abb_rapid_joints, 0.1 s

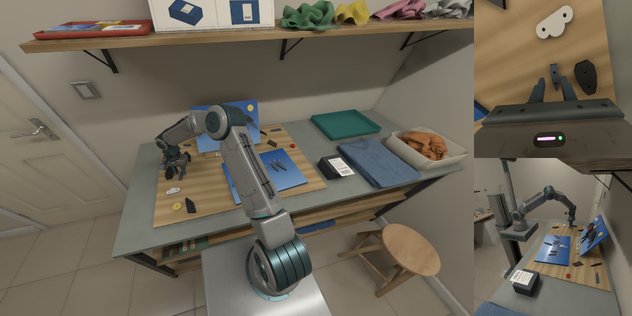R joints -8 54 35 83 -35 54 -107, 578 292 874, 0 -1 -100, 35 94 -1, 32. Torso joints 531. Base. Head -14 47. Camera 1 130 1542, 66 -17 -73, -25 -97 0
MoveAbsJ [-8.2,54.0,34.7,83.2,-35.0,54.4,-106.7], vmax, fine, tool0;
g_MoveTo 31.9;
Set_torso [531.4];
Set_base [0.0,0.0,0.0];
Set_head [-14.5,47.1];

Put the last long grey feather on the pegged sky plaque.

MoveAbsJ [-8.0,55.2,35.2,82.6,-35.5,54.0,-108.9], vmax, fine, tool0;
Set_head [-14.4,47.1];
